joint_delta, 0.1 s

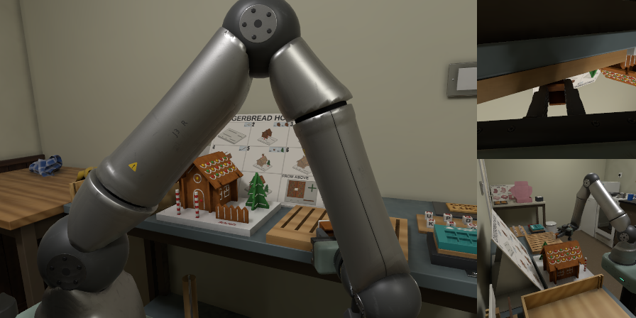R joints 60 37 -11 125 82 95 18, 371 -273 38, 86 50 -8, -50 87 0, 21. Torso joints 400. Base. Camera -212 -390 299, 87 47 -18, 47 -88 -4

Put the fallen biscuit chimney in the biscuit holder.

R501505500501500499495517 B500500500
